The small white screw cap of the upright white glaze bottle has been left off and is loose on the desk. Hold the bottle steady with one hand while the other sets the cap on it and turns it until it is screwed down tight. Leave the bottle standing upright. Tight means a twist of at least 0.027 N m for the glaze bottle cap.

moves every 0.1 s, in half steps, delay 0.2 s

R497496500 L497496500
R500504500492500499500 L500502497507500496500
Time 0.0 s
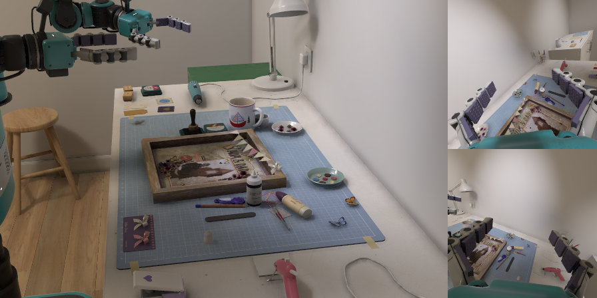C523 R449560529590507544544501410116e332492551 L466577618581514443441512420116e351496640

R504514502479498500492 L504510492516502491495
R511532501456494501500 L508524485535506483500
R521548500435490500486 L515536477553510476497
R528566499418486499500 L520550468566514470500
R533578501411480500495 L523558462571516466497
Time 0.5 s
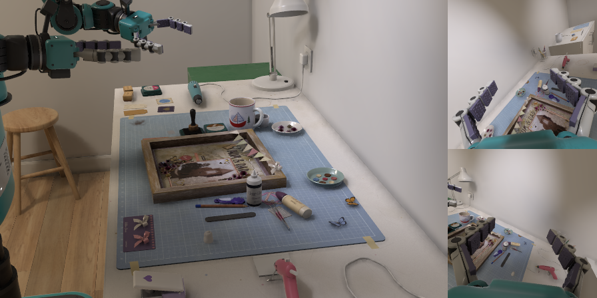C523 R450563529589514544545488412104e332492551 L467579617581516443441525423109e353496640

R534584500409476501500 L526564460574518466500
R536586499410470503495 L527566458574518466497
R534586500413466503500 L526566457572520468500
R536588499415462504494 L526566457572522468496
R536588499417458505500 L527568458572524468500
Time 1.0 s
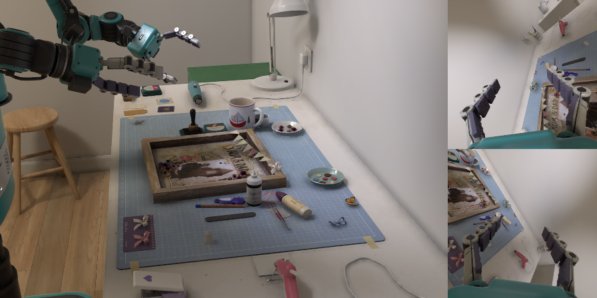C523 R457581529582541540557440445092e338492546 L473593608579525444446571456102e363500638

R536588499420454508495 L527568458572526468497
R534586500423448508500 L527568458571528469500
R534586500427446510495 L526566460571528469497
R534586500428442511500 L527566461571530469500
R534586500431438511494 L527566461571532469497
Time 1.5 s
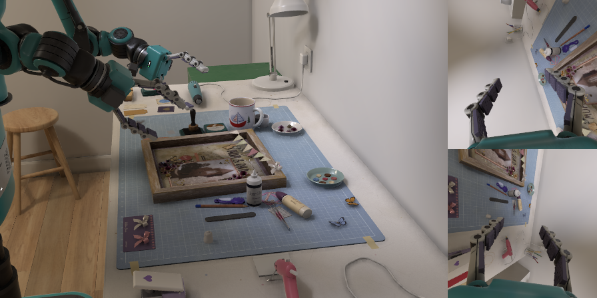C523 R465600529568566534568427507077e351493539 L479607599577535446463593508092e375507634

R533586501435434513500 L530566461569532470500
R533586501439432515495 L530566461569534470497
R533586501442430518500 L531566463568536471500
R531586500445428518495 L531566463568538471497
R531586500449424520500 L533566464566538473500
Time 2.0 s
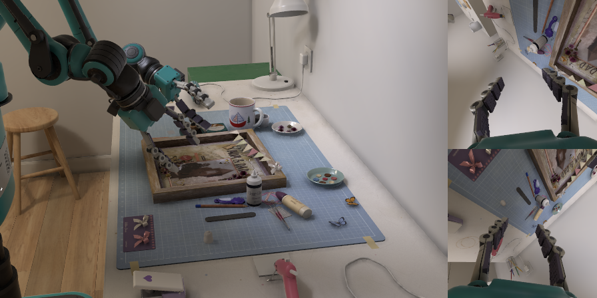C523 R473619528547585524555450568064e369498536 L485622591574545449492580559085e385515629

R530586501454422523494 L533566464566540473496
R530586501458420525500 L534566466566542473500
R530586501462420527496 L535568467565544474500
R527582501468420527500 L534562471562544474500
R521572500474424528500 L529554475559542476496
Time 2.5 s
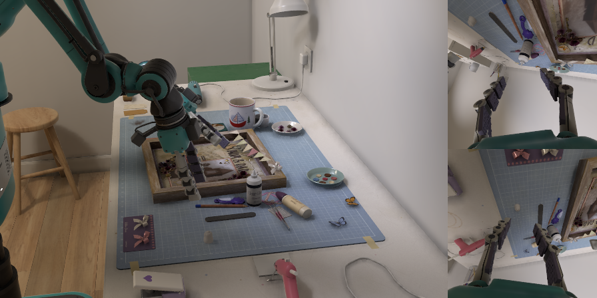C523 R480638528523597512511486598050e390509535 L493637583569554452527542587078e394524623

R516556500480436525500 L523542481548536480500
R508538501486452520500 L515528487535526486500
R504522502492470512500 L508516494522516492500
R501508502495484507497 L503506497512510495500
R498500501498494501497
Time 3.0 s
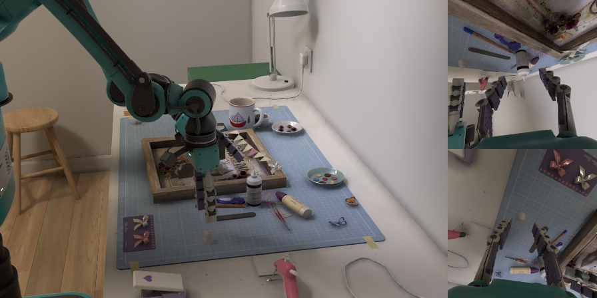C523 R484652528502600501465499594048e405523537 L499648578566561455554504584074e399533619

hold
R498498501500500500500
hold
hold
hold
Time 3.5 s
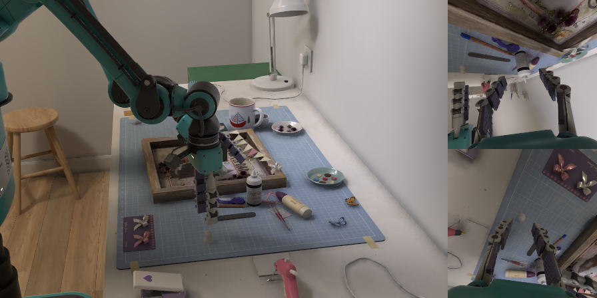C523 R485653528500600500461500592045e407525537 L499648578565562455557500582074e400534618

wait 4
R497494503 L497494503
R495492504
hold
L497494503
hold
hold
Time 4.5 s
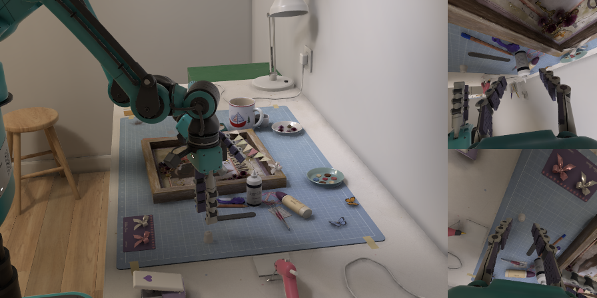C523 R484652528500600500461500592045e407525537 L499648578565562455556500583074e399534618

hold
R498506501 L507506496
R500516500 L518516490
R500530500 L530530483
R502538499500500500495 L537536476500500500495
R500542500 L540540473
R500542500499500498491 L542538472502498499486
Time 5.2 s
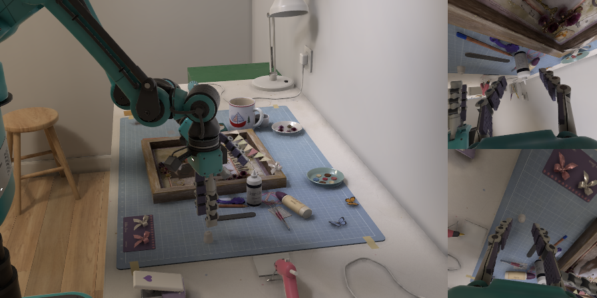C523 R485655528500600500461500592045e408527537 L502651576565562455556500583074e401536618

R498538501 L539534475
R498532501 L533528477500498500497
R498524501 L524520482500500500500
R498516501 L517514489
hold
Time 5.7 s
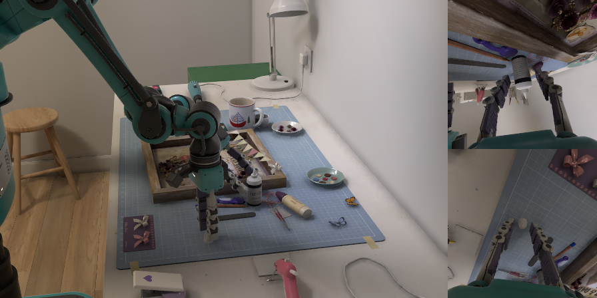C523 R485664528500600500461501592036e412533537 L510659571565562456556500583056e405547614

hold
L498498501
R498498501500500500477 L498496501499500498475
R498498501
L498496501
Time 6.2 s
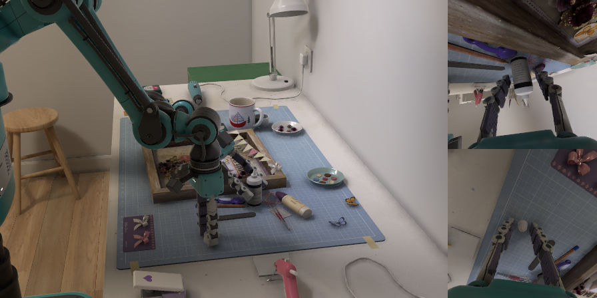C523 R485667528500600500461501592036e413534537 L513661569565562456556500583057e406550613

hold
hold
hold
R498496501500500500492
L498496501500500500495
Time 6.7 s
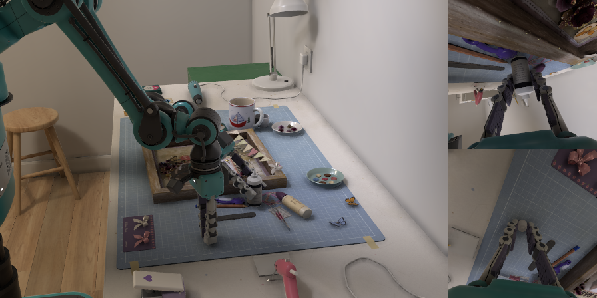C523 R485667528500600500461500592019e414535537 L513661569566561456556500583035e407550613

hold
hold
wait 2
R498484504
R500468506500496500500
R503446510500482500500
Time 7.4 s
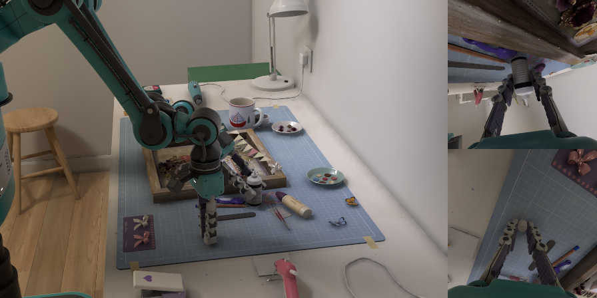C523 R485667528500600500461500592019e414535537 L513661569565561456556500583035e407550613

R509428516500460500500
R515414527500430500500
R522408539500402500500
R533412551500386500500
R539422561502378499500
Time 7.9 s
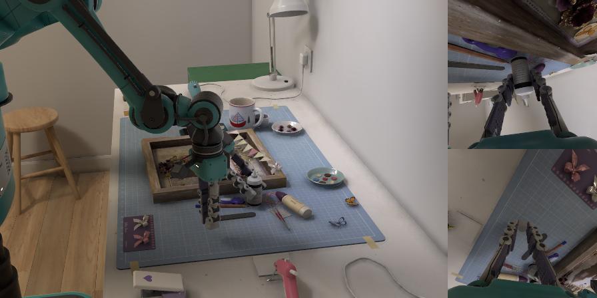C523 R486659529500600500449500586019e410528538 L513661569565561456556500583035e407550613

R547436573500376497500
R553452581500376497500
R557464588500376497500
R558474590500376500500
R559482591502376499500
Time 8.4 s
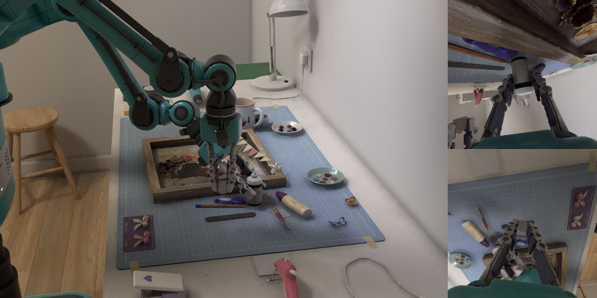C523 R495642543500600500401500512019e407524544 L513661569565561456556500583035e407550613

R558488590502378499500
R554494582502384499500
R544496570500392497500
R533500554500412497500
R522500539500436497500
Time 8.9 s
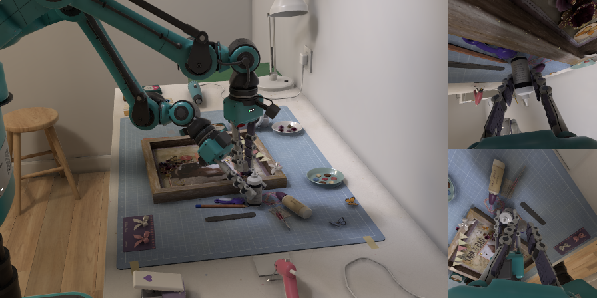C523 R508639561500600500428500431019e412532552 L513661569565561456556500583035e407550613

R513504521502464499500
R505508509
R500510503500494500500
hold
R498502501
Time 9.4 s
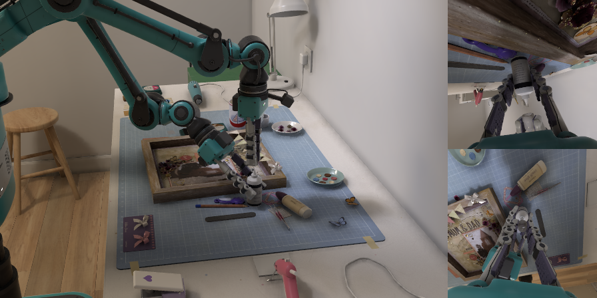C523 R513640569500600501465501406019e415537556 L513661569565561456556500583035e407550613

hold
hold
hold
R498504501
R498512501
R500520503
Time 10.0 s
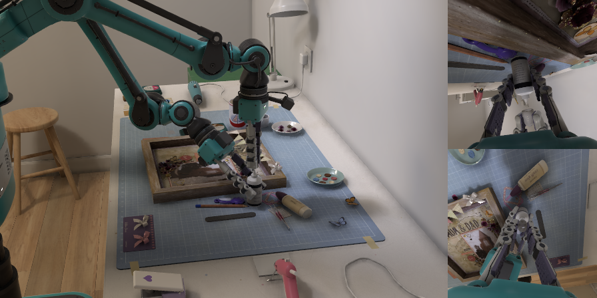C523 R513641569500600500466500406019e415538556 L513661569565561456556500583035e407550613

R500522503
R500522503
R498518501
R497512500
R497508500500504500500
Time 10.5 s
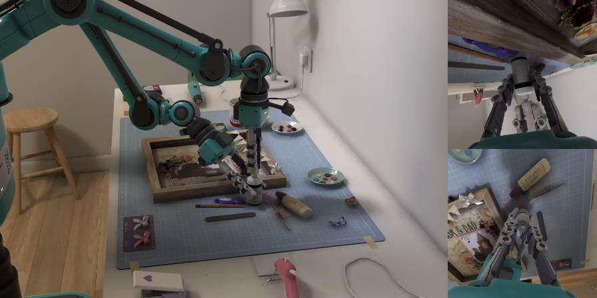C523 R513645569500600500466500406019e417541556 L513661569565561456556500583035e407550613

R498502501500528500500
R498502501500556500500
R498502501500590500500
R497502503500614500500
R497502503500628500500
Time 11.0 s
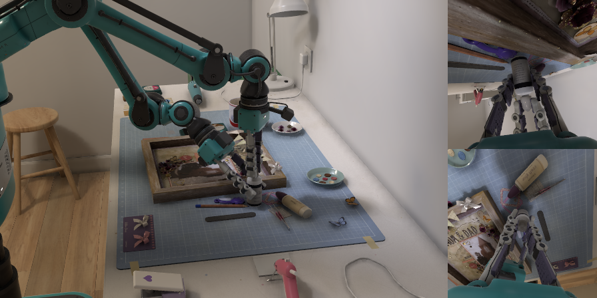C523 R513647569500600500454500411019e417542556 L513661569565561456556500583035e407550613

R498502504500634500500
R500502503500634500500
R500502503500636500500
R500502503500636500500
R500502503500636500500
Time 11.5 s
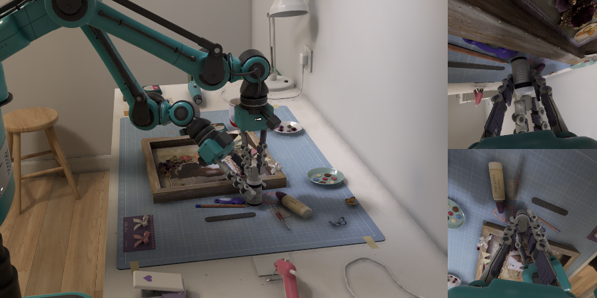C523 R513647569500600500402500478019e417542556 L513661569565561456556500583035e407550613

R500502503500636500500
R500502503502636499500
R500502503502636499500
R500502503500636500500
R500502503500636500500
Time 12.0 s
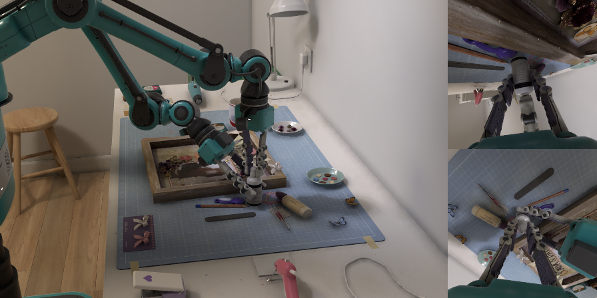C523 R513647569500600500427500568019e417542556 L513661569565561456556500583035e407550613

R500502503500636500500
R498502501502636499500
R498502501502636499500
R500502500500636500500
R500502500500636500500
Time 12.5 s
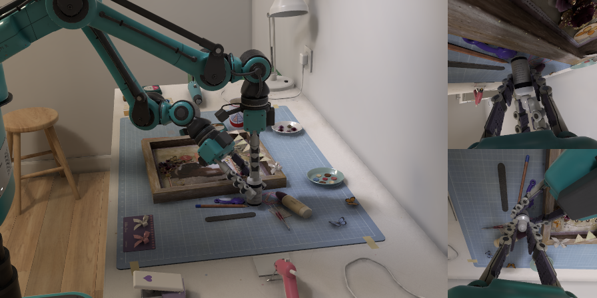C523 R513648569500600500515500599019e418542556 L513661569565561456556500583035e407550613

R498502501500636500500
R498502501502636499500
R498502501500636500500
R498502501500636500500
R498502501500636500500
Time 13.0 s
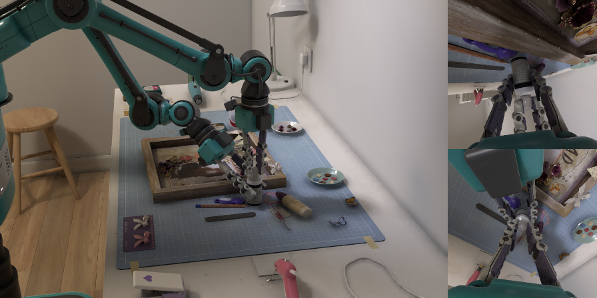C523 R513648569500600500590500543019e418543556 L513661569565561456556500583035e407550613

R498502501500636500500
R498502501502636499500
R498502501500634500500
R498502501500614500500
R498502501500588500512
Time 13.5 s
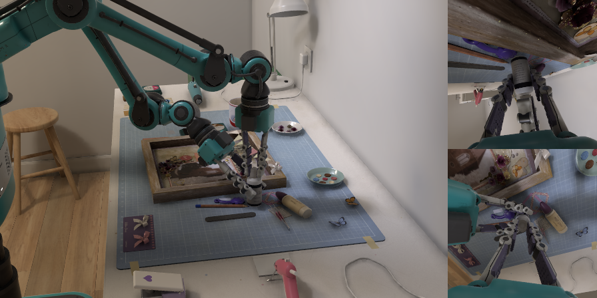C523 R513648569500600500591501459019e418543556 L513661569565561456556500583035e407550613

R498502501500552500500
R498502501502526499500
hold
R497494500499500498500
R497494500499480498500
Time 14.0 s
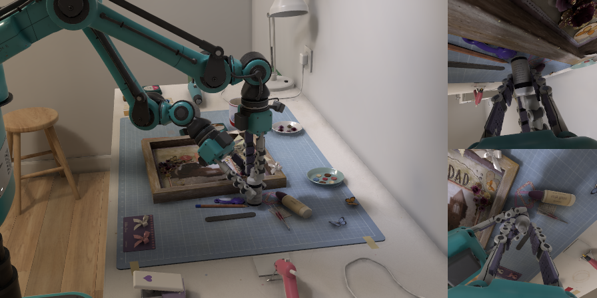C523 R514649569500600501545501410031e418543556 L513661569565561456556500583035e407550613

R498496501499456498500
R497496503500418500500
R498496501500386500500
R498496501500366500500
R498496501499358498500
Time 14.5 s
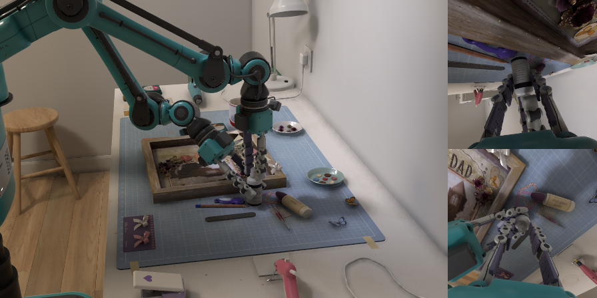C523 R513649569500600500561500421031e418542556 L513661569565561456556500583035e407550613

R498494501499356498500
R497494503499356498500
R498494501500356500500
R498496501500356500500
R498496501500362500500
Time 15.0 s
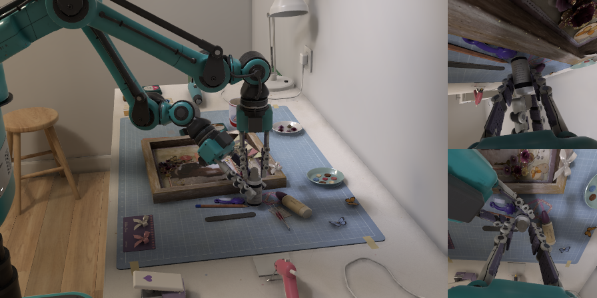C523 R513648569500600500600499509031e417542556 L513661569565561456556500583035e407550613

R498496501499372498500
R497496503499398498500
R497496503499424498482
R498496501500456500500
R498496501
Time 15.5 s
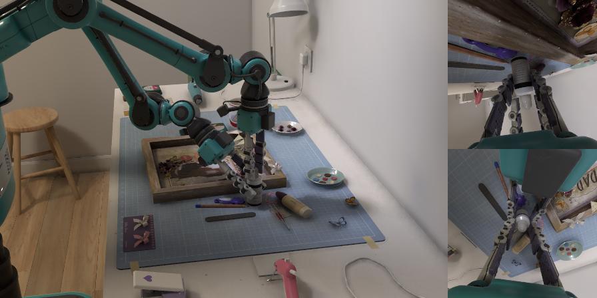C523 R514648569500600500550499586031e417542556 L513661569565561456556500583035e407550613

hold
hold
hold
R498496501500524500492
R498496501500548500500
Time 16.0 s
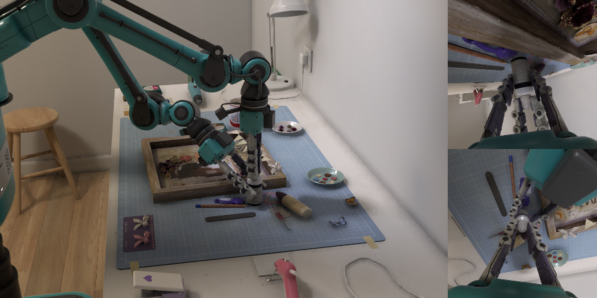C523 R514648569500600501533499595020e417542556 L513661569565561456556500583035e407550613

R498496501500568500500
R498496501500574500500
R498496501500574500500
R498496501500572500500
R498496501500562500500
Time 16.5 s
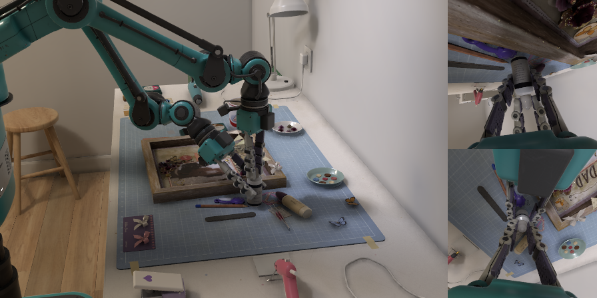C523 R514648569500600500565499576019e417542556 L513661569565562456556500583035e407550613

R498496501500548500500
R498496501500538500500
R498496501500536500500
R498496501500534500500
R498496501500534500500
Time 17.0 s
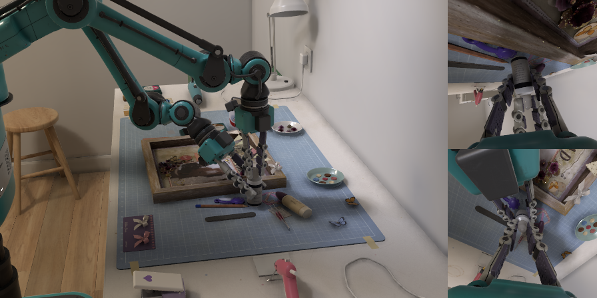C523 R514648569500600500589500545019e418542556 L513661569565562456556500583035e407550613

R498496501500526500500
R498496501500520500500
R498496501500500500500 L498496501500500500500
hold
hold
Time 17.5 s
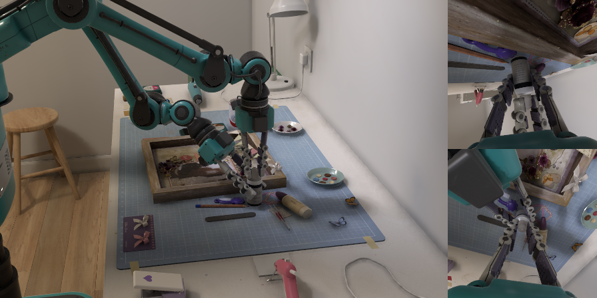C523 R514648569500600500596500527020e418542556 L513661569565562455557500582035e407550614

hold
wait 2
R498496501500508500500
R497496503500516500500
R497496503500516500500
R497496503500512500516 L498496501500500500523
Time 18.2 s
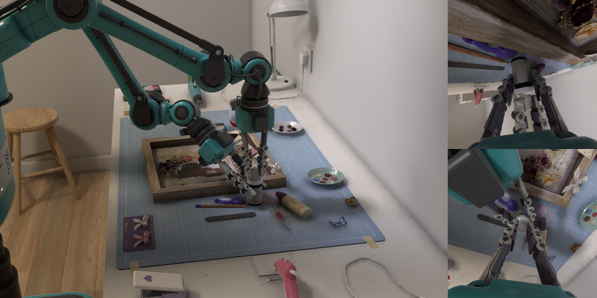C523 R514648569500600500596500529020e418543556 L513661569565562456556500583035e407550613

hold
L498496501500498500500
hold
hold
hold
